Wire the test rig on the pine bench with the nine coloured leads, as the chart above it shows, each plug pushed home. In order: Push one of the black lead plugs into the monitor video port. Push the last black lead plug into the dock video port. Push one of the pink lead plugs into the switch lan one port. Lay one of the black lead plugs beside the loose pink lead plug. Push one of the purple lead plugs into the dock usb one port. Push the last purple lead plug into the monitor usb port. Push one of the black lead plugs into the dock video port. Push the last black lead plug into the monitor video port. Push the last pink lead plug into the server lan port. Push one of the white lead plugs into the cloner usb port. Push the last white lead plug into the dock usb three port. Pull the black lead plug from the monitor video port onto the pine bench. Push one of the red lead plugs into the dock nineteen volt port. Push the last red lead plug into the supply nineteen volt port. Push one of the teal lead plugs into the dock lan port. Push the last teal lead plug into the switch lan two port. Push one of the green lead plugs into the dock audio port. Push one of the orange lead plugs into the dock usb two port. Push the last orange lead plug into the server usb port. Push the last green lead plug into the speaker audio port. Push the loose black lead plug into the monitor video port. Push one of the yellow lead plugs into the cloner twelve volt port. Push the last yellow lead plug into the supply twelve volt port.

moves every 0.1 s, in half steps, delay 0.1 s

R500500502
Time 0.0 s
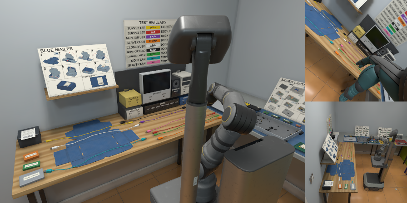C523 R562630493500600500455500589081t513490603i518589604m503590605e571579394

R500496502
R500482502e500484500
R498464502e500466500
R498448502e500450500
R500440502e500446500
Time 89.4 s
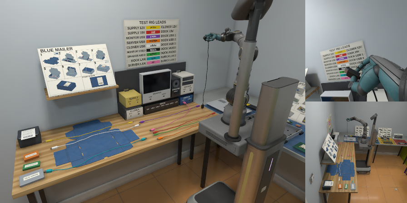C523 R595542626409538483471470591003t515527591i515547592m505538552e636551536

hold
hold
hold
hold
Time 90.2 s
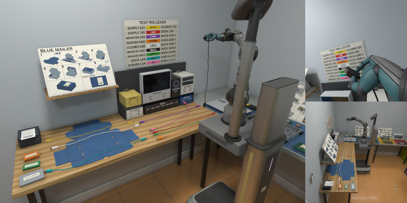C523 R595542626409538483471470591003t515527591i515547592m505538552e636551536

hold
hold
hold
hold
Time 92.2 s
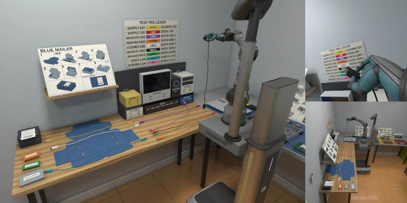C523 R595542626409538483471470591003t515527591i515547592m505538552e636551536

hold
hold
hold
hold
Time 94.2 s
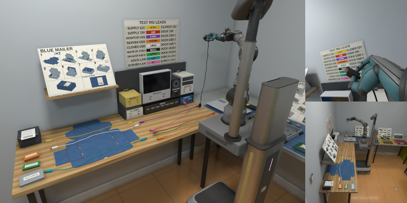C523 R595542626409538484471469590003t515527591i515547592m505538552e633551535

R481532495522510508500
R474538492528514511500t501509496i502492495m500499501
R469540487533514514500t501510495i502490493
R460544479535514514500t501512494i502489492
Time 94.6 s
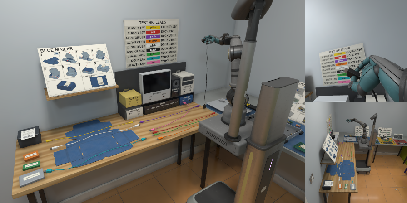C523 R591547625406535496479455587003t515527591i516547592m505538552e612552532

R446550473535512512500t502513493i501487491
R424554463530510509500t501509496i499491494m500500499
R408558453526508508500t501507497i499492496
R397560445523508506500
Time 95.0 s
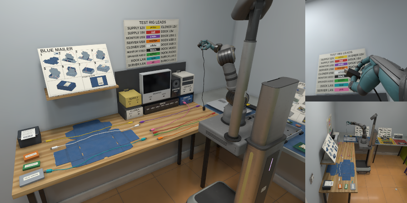C523 R581556620404527510490437577003t515527591i516547592m505538552e597557524

R394560444521506504500t502508496i501493495
R394560444519506503500m500500501
R396562443516504501500
R399566445514504498500
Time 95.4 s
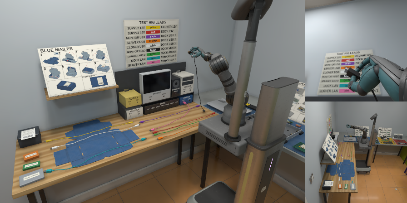C523 R562566610404523517495427568003t516527591i515547591m505538552e587566511

R401570445511502494500
R403572446508502490500
R405574446506502491500
R407576445506502489500e488554441
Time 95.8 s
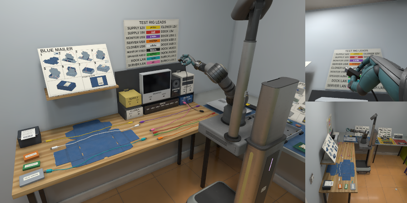C523 R545579600405525521493423563003t516527590i515547591m505538553e584574499

R409580445506502489500e490556445
R409582447504502489500e491558449
R412586449504502489500e494556454
R416588452500502488500e495556460
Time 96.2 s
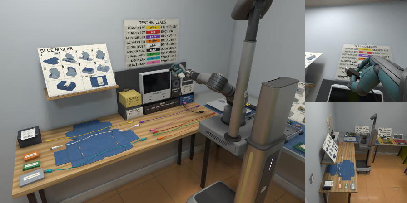C523 R528593590407530523489421560003t516527590i515547591m505538553e582584490

R421592453498502486500
R425596454493502485500
R427600454491502483500
R431602455489502484500t500510495i502491495e500546476
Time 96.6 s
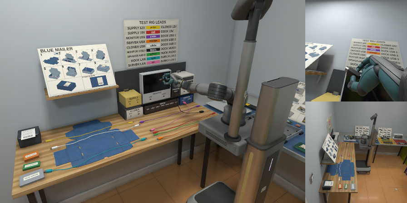C523 R514610582411538524484423562003t516527591i515547591m505538553e582593484

R433604457489502484500t500509496i502492496
R436606459487502482500t500511495i502490495
R438608460487502482500t500509496i500491495
R440608462487504482500t501510495i500490494e493548493
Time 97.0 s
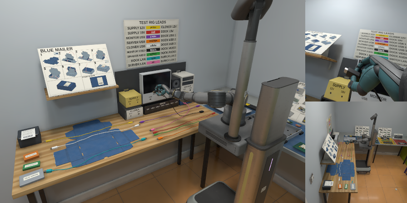C523 R502629574415548522477430567002t515527590i518547592m505538553e581601482

R440610462487504482500t501512494i500489493e491554495
R442610462485504482500t502514493i503487492e490556500
R445612463485502482500t501515492i503486491
R449614466482504481500t501517490i503485489
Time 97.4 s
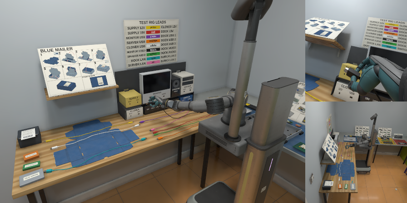C523 R491649566421559519472438574003t515527591i516547592m505538553e579611482

R450614468480504481500
R454614470480504481500
R458610471480504481500t502517491
R468594477485502484500
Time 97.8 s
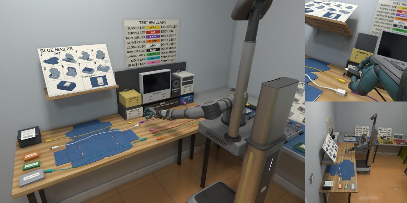C523 R483670560429569514467450580003t515527590i516547592m505538553e576619485

R475574484488502488500
R484554491493500493500
R491542495495500495500
R495534497t502513493i502488492m500500499
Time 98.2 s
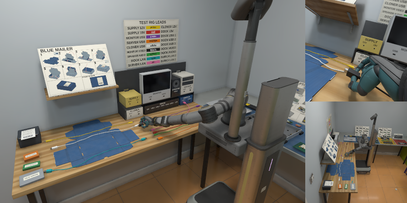C523 R478683557434575509465458584003t515527591i516547592m505538553e574626488

R498528498t501508496i501492495
R500518500
hold
hold
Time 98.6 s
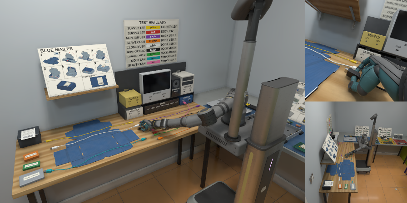C523 R478688557435575509464459584003t515527591i515547592m505538552e575629489

R500498502
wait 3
R502496502
hold
hold
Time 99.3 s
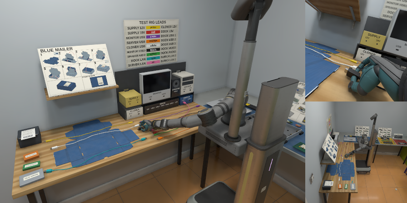C523 R478688557435575509464459584003t515527591i515547592m505538552e575629489

R500498502
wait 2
R502498500500502502500t501504498i501496498
Rt500500501i500499500
R503496495t500499500i500501500
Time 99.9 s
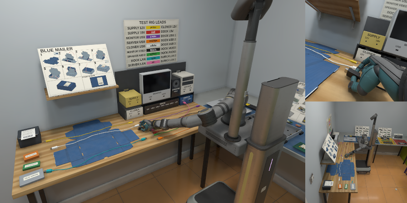C523 R478688556434575509465459584003t515527591i515547592m505538552e575630489

R505494493t500498500i500502500
R506494491t500498499i500503499
R506496491498500498500t500497500i500503500
R505494495495500497500t499493500i498510499m500499504
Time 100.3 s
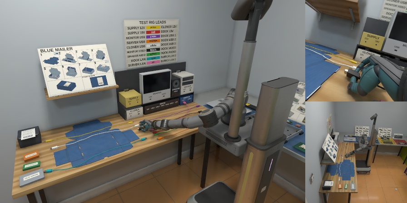C523 R479687555434575509465459584007t515524590i515550592m505538552e576629487

R502492500489500496500t499492500i499511500m500498506
R504488501485500495500t499494500i499509500m500498506
R507486503478500492500t499498500m500500505
R515486505472500489500m500501505
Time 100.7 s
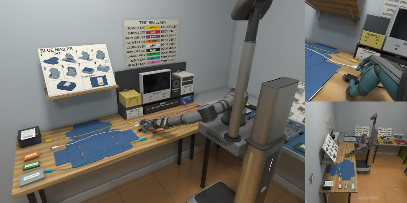C523 R479686554437577503464467587019t514517591i514561592m505535558e573618490

R520488511467500486500
R524490512465500486500
R524492512467500488500
R520494511474500490500
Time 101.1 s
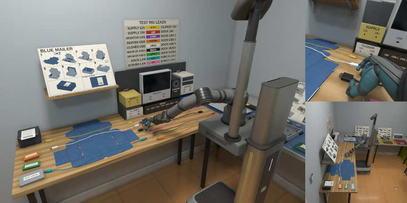C523 R483684555443581488463488592019t513517591i514561592m505537562e568598503

R516496509478500492500
R511498506484500493500
R507498505
R505498503495500497500
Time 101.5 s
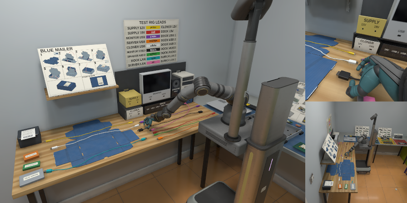C523 R486684556446582480463499593019t513517591i514561592m505537562e568591512

hold
hold
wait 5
R502500500
hold
